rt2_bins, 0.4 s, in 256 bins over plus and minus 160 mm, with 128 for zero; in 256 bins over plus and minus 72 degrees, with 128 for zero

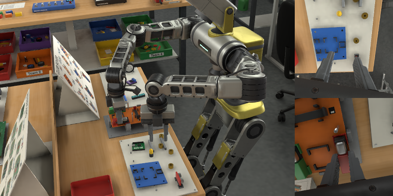R 507 25 58, 0 0 -100, 8 100 0, 18. L 436 317 151, 0 0 -100, -94 34 0, 38. Base. Camera 769 1293 948, -25 -81 -53, -95 32 -5

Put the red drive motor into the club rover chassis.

0 128 128 122 128 128 128 254 128 128 128 128 128 128 167 128 128 128
